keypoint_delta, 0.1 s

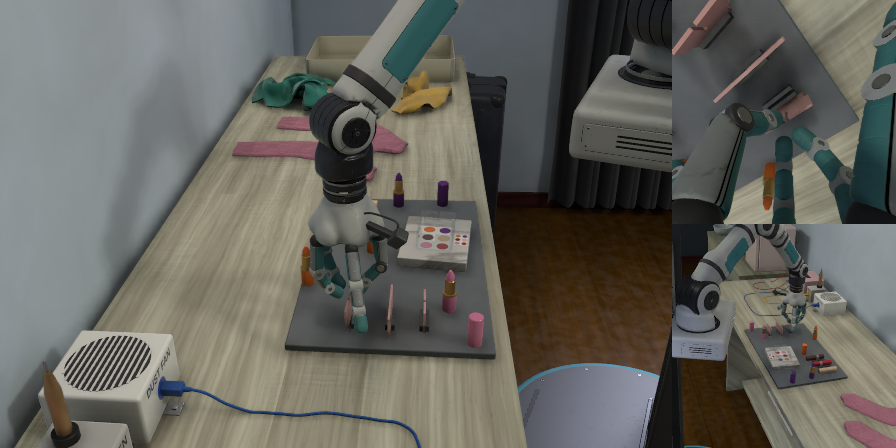R -2 583 869, 0 100 0, -98 0 17, 16, tips 0 -16 147, 110 -35 132, 10 13 146, -10 13 146, -110 -35 132. Camera 1435, -2 48 88, 100 3 0

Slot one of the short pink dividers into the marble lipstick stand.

R500513501492500501510500498t500505500i504499496m497496500r503496500l496499496
